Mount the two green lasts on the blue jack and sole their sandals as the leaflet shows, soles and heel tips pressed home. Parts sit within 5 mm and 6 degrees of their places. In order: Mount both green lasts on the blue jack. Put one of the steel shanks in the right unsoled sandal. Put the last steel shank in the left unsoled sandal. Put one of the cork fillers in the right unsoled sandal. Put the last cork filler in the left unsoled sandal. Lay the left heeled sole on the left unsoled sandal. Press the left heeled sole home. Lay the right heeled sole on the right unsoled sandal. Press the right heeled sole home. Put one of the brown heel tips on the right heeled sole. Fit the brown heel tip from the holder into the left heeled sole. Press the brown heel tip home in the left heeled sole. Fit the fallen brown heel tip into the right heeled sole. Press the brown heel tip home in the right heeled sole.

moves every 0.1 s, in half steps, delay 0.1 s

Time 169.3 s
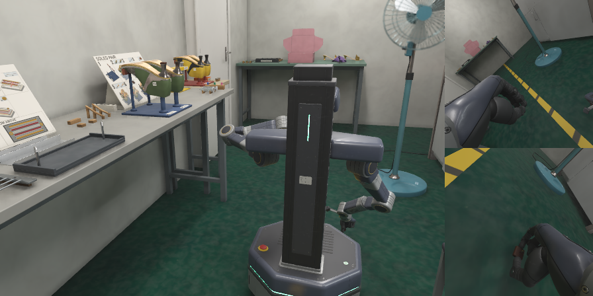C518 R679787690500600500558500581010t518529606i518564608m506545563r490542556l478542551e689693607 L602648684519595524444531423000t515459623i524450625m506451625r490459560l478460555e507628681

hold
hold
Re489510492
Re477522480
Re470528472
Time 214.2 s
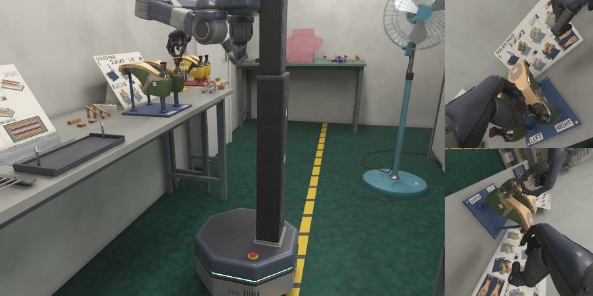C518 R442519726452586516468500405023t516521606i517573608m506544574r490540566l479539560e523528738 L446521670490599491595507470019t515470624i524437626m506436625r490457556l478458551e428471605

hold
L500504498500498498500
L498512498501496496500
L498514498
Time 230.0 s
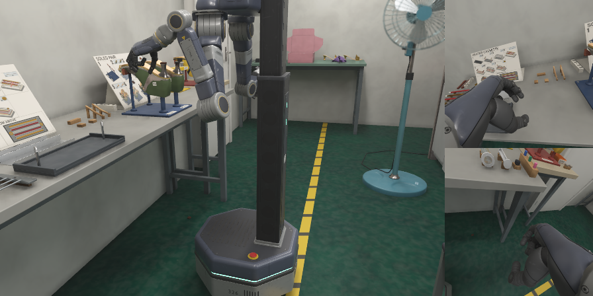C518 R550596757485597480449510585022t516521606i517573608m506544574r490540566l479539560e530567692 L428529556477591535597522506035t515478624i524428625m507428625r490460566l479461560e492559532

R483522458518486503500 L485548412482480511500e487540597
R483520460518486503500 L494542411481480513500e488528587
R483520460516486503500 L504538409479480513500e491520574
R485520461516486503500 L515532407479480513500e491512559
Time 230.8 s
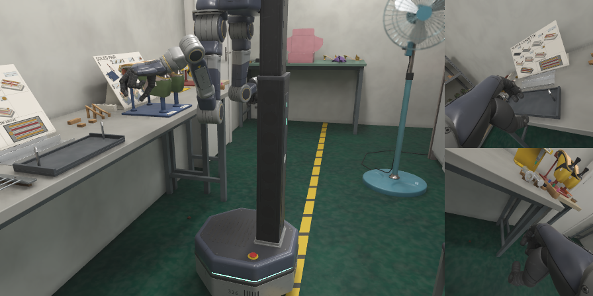C518 R543606740483599502431486571022t516521606i517573608m506544574r490540566l479539560e521570670 L429544515455589501587543524035t515478624i524428625m507428625r490460566l479461560e488569563

R483522460518486501500 L535522407483482513500e494500509
R483522460518486501500e488494455 L535522409482482511500
R484520463516486503500e493494460 L532520414482482511500
R492512476510490502500e498496477 L522510447489488506500
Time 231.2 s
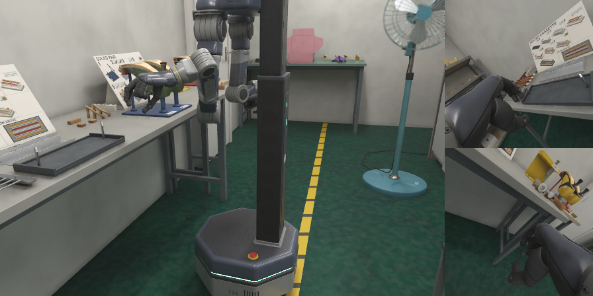C518 R539610731481597514424476561022t516521606i517573608m506544574r490540566l479539560e517569660 L436549494448584484579554529035t515478624i524428625m507428625r490460566l479461560e486570565

L507502483
hold
hold
hold
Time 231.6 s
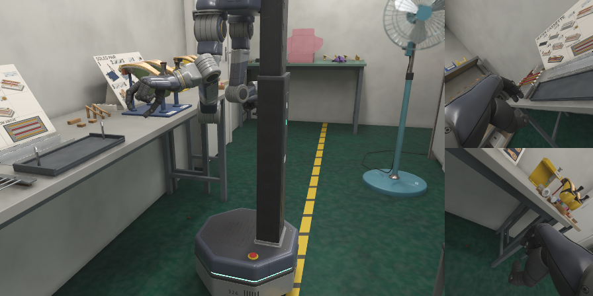C518 R538611730480597516423474558022t516521606i517573608m506544574r490540566l479539560e517569657 L438550490447582479577557530035t515478624i524428625m507428625r490460566l479461560e486570564

hold
R500500500
L500498502
hold
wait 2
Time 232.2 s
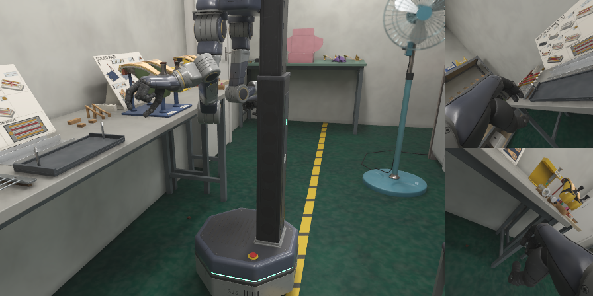C518 R538611730480597516423474558022t516521606i517573608m506544574r490540566l479539560e517569657 L438550490447582479577557530035t515478624i524428625m507428625r490460566l479461560e486570564

B501496500
B504484500
L501498504500500502500 B508468500
B511456500
B512453500
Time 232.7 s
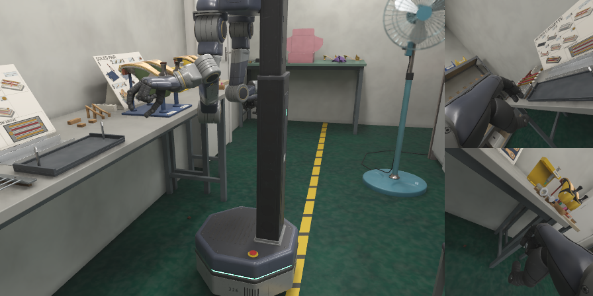C518 R539610735480596517423474558022t516521606i517573608m506544574r490540566l479539560e518569664 L438551495447582480577557530035t515478624i524428625m507428625r490460566l479461560e487570572

B510458500
B507470500
B503487500
hold
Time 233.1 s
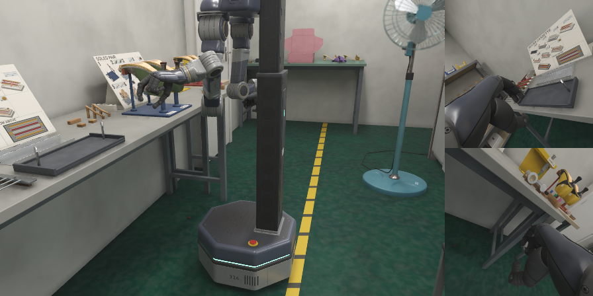C518 R540612756480597515423475558022t516521606i517573608m506544574r490540566l479539560e519569683 L440549517447582479576558529035t515478624i524428625m507428625r490460566l479461560e489570590

hold
hold
hold
hold
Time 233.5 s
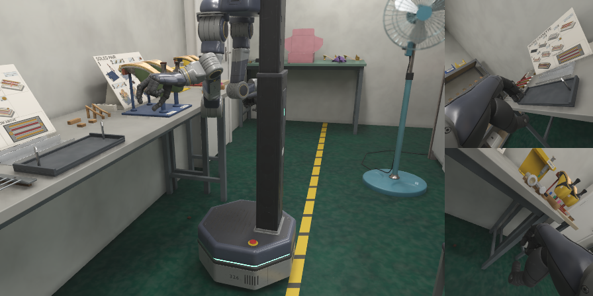C518 R540611754480597517423474558022t516521606i517573608m506544574r490540566l479539560e519568683 L440550514447582480576557530035t515478624i524428625m507428625r490460566l479461560e489570590

hold
hold
hold
hold
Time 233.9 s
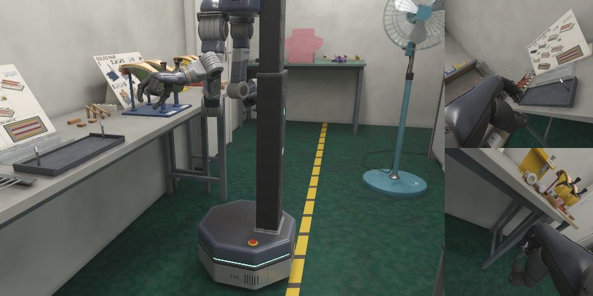C518 R540611755480597516423474558022t516521606i517573608m506544574r490540566l479539560e519569683 L440549516447582479576557530035t515478624i524428625m507428625r490460566l479461560e489570590

hold
R502504500 L502502502
R500512500e500510500 L502510500e500510500
R500520500e500522500 L500518500e500522498
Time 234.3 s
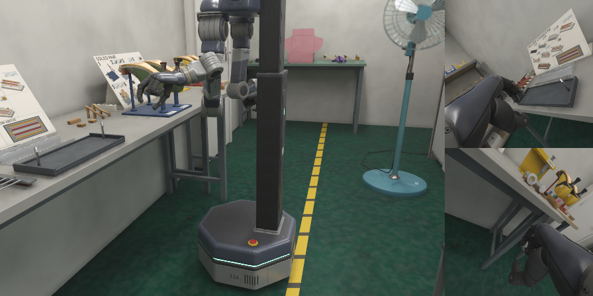C518 R540612755480597516423474558022t516521606i517573608m506544574r490540566l479539560e519569683 L440550516447582479576557530035t515478624i524428625m507428625r490460566l479461560e489570591

R500526500e500530500 L500526500e498530498
R502532500e500536500 L500534500e498536498
R502540500e500540500 L502540500e500540500
R500548502e500542500 L502548500e501542504
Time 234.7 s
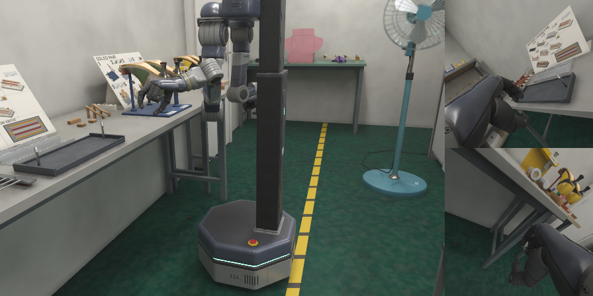C518 R540617755480597516423474558022t516521606i517573608m506544574r490540566l479539560e519575683 L440556516447582479576557530035t515478624i524428625m507428625r490460566l479461560e489576591

R500552502e500542500 L500552500e503542509
R500548500e500542500 L500548500e503542505
R500542500e500542500 L502540500e500542500
R500540500e500542500 L502538500e498542498
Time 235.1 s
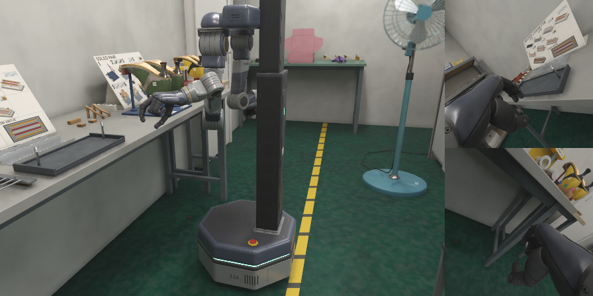C518 R540628755480597516423474558022t516521606i517573608m506544574r490540566l479539560e519584683 L440567516447582479576557530035t515478624i524428625m507428625r490460566l479461560e489585592

R502540500e500542500 L500540500e500542500
R502542500e500542500 L500542500e500542500
R500544500e500542500 L500542500e500542502
R500540500e500540500 L500540502e500542500
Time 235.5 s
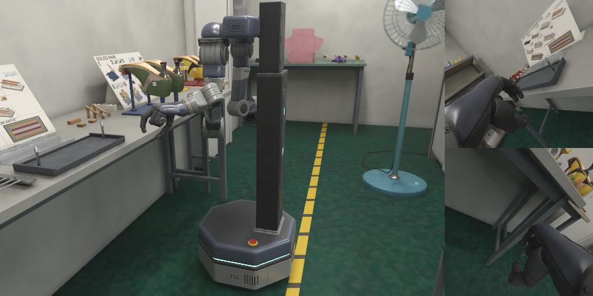C518 R540637755480597516423474558022t516521606i517573608m506544574r490540566l479539560e519593683 L440576515447582479576557530035t515478624i524428625m507428625r490460566l479461560e489594592

R500538500e500540500 L502538500e500540498
R500540500e500540500 L502540500e500540500
R502542500e500540500 L500540500e500540500
R502540500e500540500 L500538500e500540500
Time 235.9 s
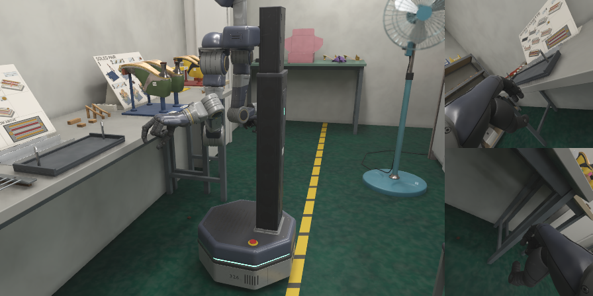C518 R540646755480597516423474558022t516521606i517573608m506544574r490540566l479539560e519602683 L440585516447582479576557530035t515478624i524428625m507428625r490460566l479461560e489603592

R500538500e500540500 L502536500e498540498
R500540500e500540500 L502540500e500540500
R500540500e500540500 L500540500e500540500
R500538500e500540500 L500538500e500540498
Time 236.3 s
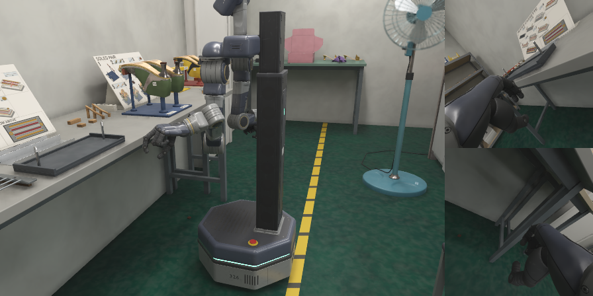C518 R540655755480597516423474558022t516521606i517573608m506544574r490540566l479539560e519611683 L440593516447582479576557530035t515478624i524428625m507428625r490460566l479461560e489612592

R500538500e500540500 L500538500e500540500
R500542500e500540500 L502540500e500540502
R502540500e500540500 L502538500e500540500
R502540500e500540500 L500540502e500540500
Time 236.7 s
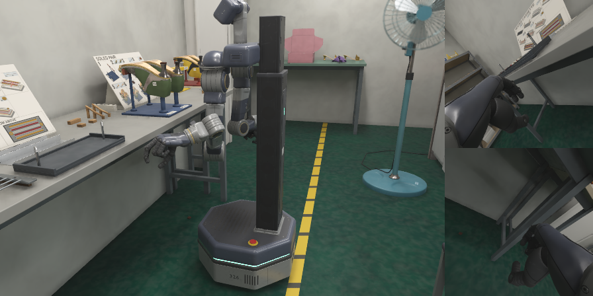C518 R540664755480597516423474558022t516521606i517573608m506544574r490540566l479539560e519619683 L440602515447582479576557530035t515478624i524428625m507428625r490460566l479461560e489621592

R500540500e500540500 L500540500e500540500
R500540500e500540500 L500540500e500540500
R500540500e500540500 L500538500e500540500
R500538500e500540500 L502538500e500540498
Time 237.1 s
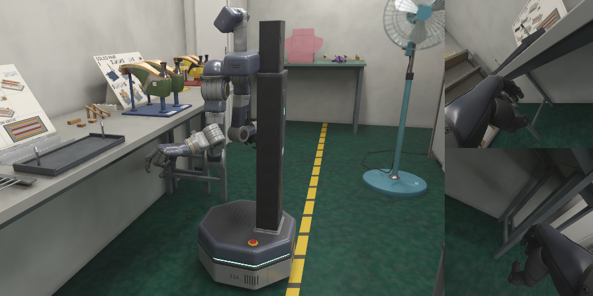C518 R540673755480597516423474558022t516521606i517573608m506544574r490540566l479539560e519628683 L440611516447582479576557530035t515478624i524428625m507428625r490460566l479461560e489629592

R500538500e500540500 L502538500e500540498
R500538500e500540500 L500538500e498540500
R502536500e500540500 L500534500e498540498
R502530500e500540500 L500528500e497540491
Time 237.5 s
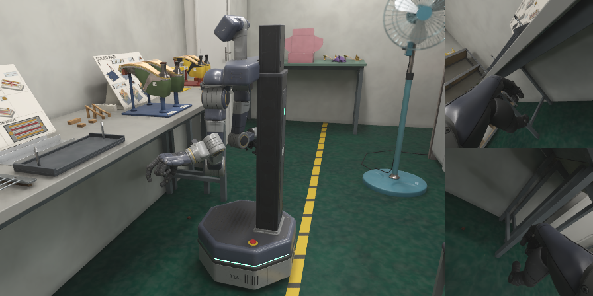C518 R540681755480597516423474558022t516521606i517573608m506544574r490540566l479539560e519637683 L440620516447582479576557530035t515478624i524428625m507428625r490460566l479461560e489638592

R500520500e500532500 L502520500e497530493
R500512500e500516500 L502512500e498516498
hold
hold
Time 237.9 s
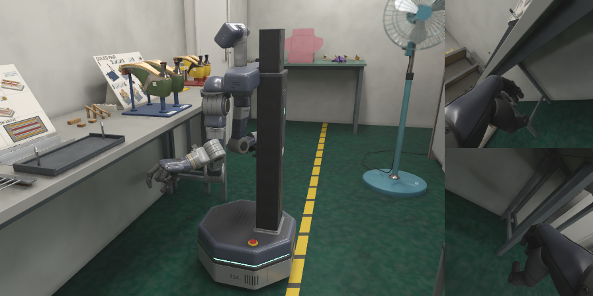C518 R540686755480597516423474558022t516521606i517573608m506544574r490540566l479539560e519644683 L440624516447582479576557530035t515478624i524428625m507428625r490460566l479461560e488645590

R461514503498498498500 L500492500
R420526504497498495500 L500482500
R402530501495498495500 L500478500
R402530503497498495500 L502478500
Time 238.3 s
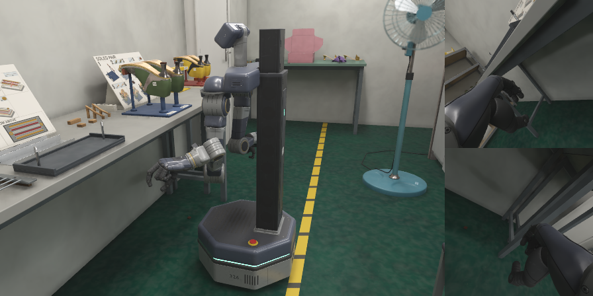C518 R532689756482597515422476558022t516521606i517573608m506544574r490540566l479539560e519642676 L440622516447582479576557530035t515478624i524428625m507428625r490460566l479461560e488644589

R402530503497496495500 L502476500
R404530503497496495500 L500476500
R404530503497498493500 L500476500
R404530503497498495500e510496490 L500476502
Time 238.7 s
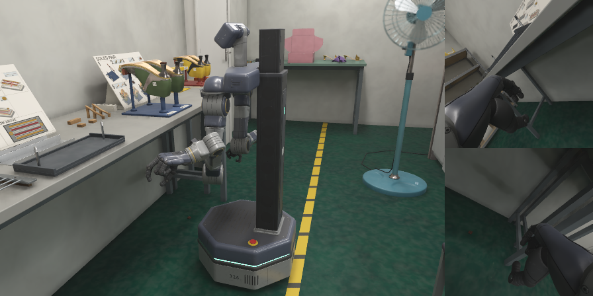C518 R511695756485598511419482556022t516521606i517573608m506544574r490540566l479539560e522639667 L440617515447582479576557530035t515478624i524428625m507428625r490460566l479461560e487644585

R404528501497498495500e508500501 L502478500
R406528503497498495500 L502478500
R406530503497498495500 L502478500
R406530503497496495500 L502476500
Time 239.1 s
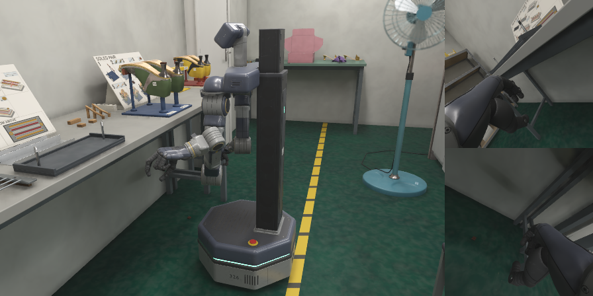C518 R490702757489599508418487556022t516521606i517573608m506544574r490540566l479539560e524639667 L440613516447582479576557530035t515478624i524428625m507428625r490460566l479461560e485643581

R406528503497496495500 L502476500
R406528503497498495500 L500476500
R404528503497498495500 L500476502
R404528503497498495500 L502476502
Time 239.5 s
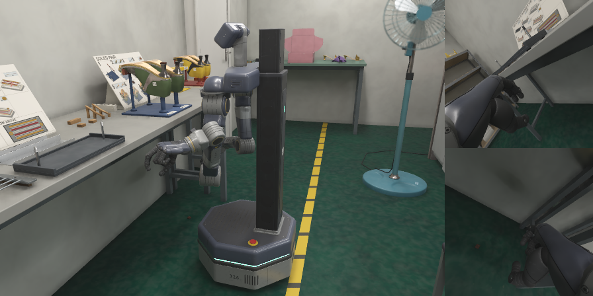C518 R469708757494600505416492554022t516521606i517573608m506544574r490540566l479539560e528642676 L440608515447582479576557530035t515478624i524428625m507428625r490460566l479461560e484641576

R406528503495498495500 L502476500
R406528503495498495500 L502476500
R406528503496498497500 L502476500
R412526502496498497500 L502478500
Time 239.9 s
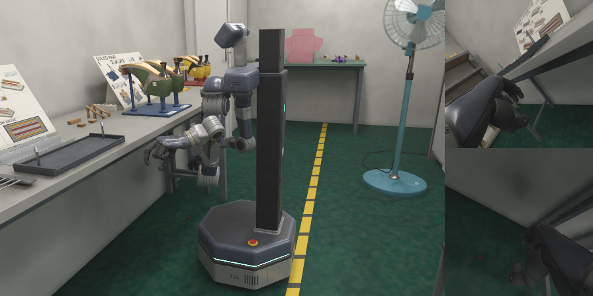C518 R449715758498600502415498552022t516521606i517573608m506544574r490540566l479539560e529645696 L440602516447582479576557530035t515478624i524428625m507428625r490460566l479461560e483640571

R445516502
L502496500
hold
hold
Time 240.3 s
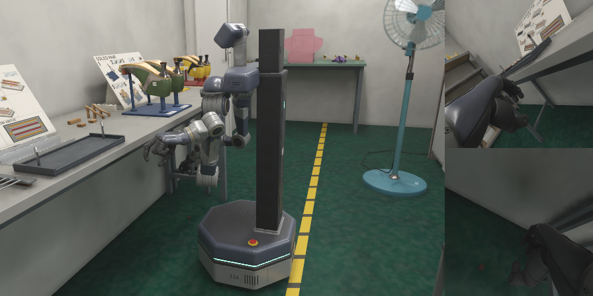C518 R436719758500600500414500551022t516521606i517573608m506544574r490540566l479539560e524644711 L440600516447582479577557530035t515478624i524428625m507428625r490460566l479461560e482638568

R500498500
hold
R500502500 L502502500
R502508500e503508509 L502508500e504510499
R502516500e503518507 L502516500e505518497
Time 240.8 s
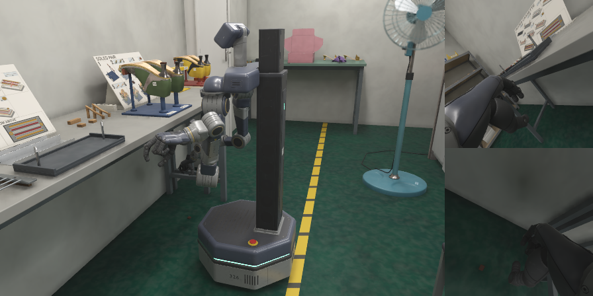C518 R436719758500600500414500551022t516521606i517573608m506544574r490540566l479539560e524644710 L440600516447582479576557530035t515478624i524428625m507428625r490460566l479461560e482638568

R502524502e500528502 L502524500e500528498
R500532500e498536500 L500532500e500534498
R500542500e500540502 L502542500e500542502
R500548500e497542504 L502548498e501546506
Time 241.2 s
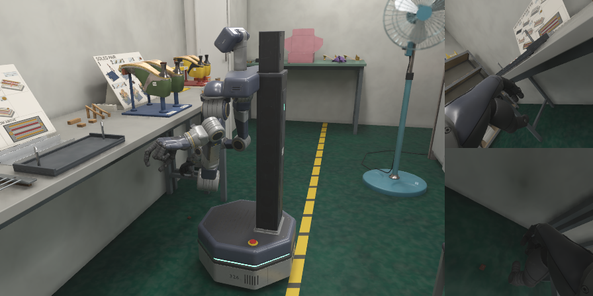C518 R436723758500600500414500551022t516521606i517573608m506544574r490540566l479539560e525649711 L440604516447582479576557530035t515478624i524428625m507428625r490460566l479461560e483644568

R502552500e497540504 L502552500e502546511
R502546498e498540502 L502546500e501544506
R500540498e500540500 L502538500e500540500
R500538500e498540500 L502538500e500540498
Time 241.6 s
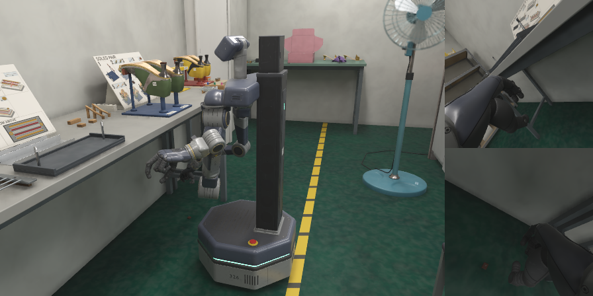C518 R436735758500600500414500551022t516521606i517573608m506544574r490540566l479539560e524658712 L440616516447582479576557530035t515478624i524428625m507428625r490460566l479461560e483654570

R500538500e500540500 L502538500e500540498
R500538500e500540500 L502538500e500540498
R500538500e500540500 L502538500e498540498
R500540500e500540500 L500540500e500540500
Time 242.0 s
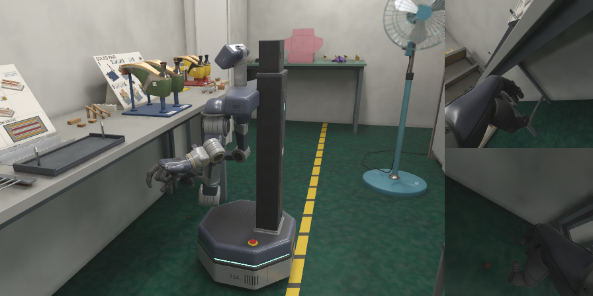C518 R436744758500600500414500551022t516521606i517573608m506544574r490540566l479539560e524667712 L440625516447582479576557530035t515478624i524428625m507428625r490460566l479461560e483663570

R502538500e500540500 L500538500e500540498
R502540500e500540500 L502540500e500540500
R500540500e498540500 L502540500e500540500
R500538500e498540500 L502538500e500540498
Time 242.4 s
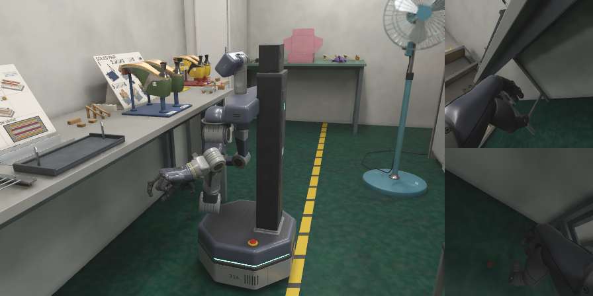C518 R436753758500600500414500551022t516521606i517573608m506544574r490540566l479539560e525676712 L440634516447582479576557530035t515478624i524428625m507428625r490460566l479461560e483672570

R500538500e500540500 L502538500e500540500
R500538500e500540500 L502538500e498540498
R500540500e500542500 L500540500e500540498
R500540500e500542500 L500540500e500542498
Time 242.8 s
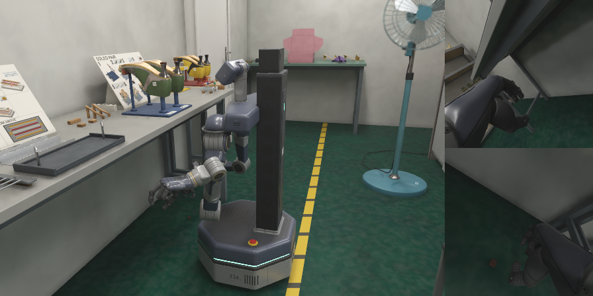C518 R436762758500600500414500551022t516521606i517573608m506544574r490540566l479539560e524685712 L440643516447582479576557530035t515478624i524428625m507428625r490460566l479461560e483681570

R500542500e500542500 L502542498e500542500
R502540500e500542500 L502540500e498540498
R502538500e500542500 L502538500e500540498
R500540500e500540500 L502540500e500540500
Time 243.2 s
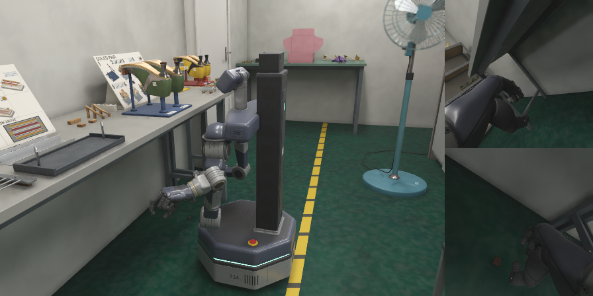C518 R436771758500600500414500551022t516521606i517573608m506544574r490540566l479539560e524694712 L440652516447582479576557530035t515478624i524428625m507428625r490460566l479461560e483690570

R500540500e500540502 L502540500e500540500
R500540500e500540502 L500540500e500540500
R500536500e500540498 L500536500e499540496
R500530500e501542496 L502530500e498536489
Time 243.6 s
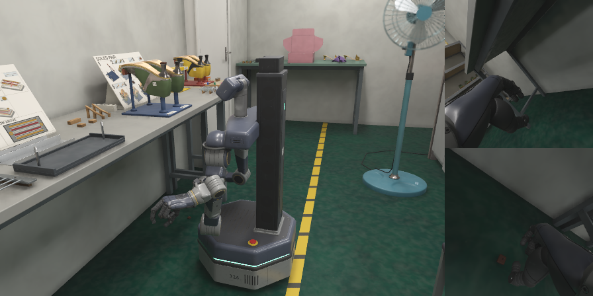C518 R436780758500600500414500551022t516521606i517573608m506544574r490540566l479539560e525703712 L440661516447582479576557530035t515478624i524428625m507428625r490460566l479461560e483699570

R500522500e503534496 L502520500e498528487
R502512500e500518498 L502512500e499516494
hold
hold
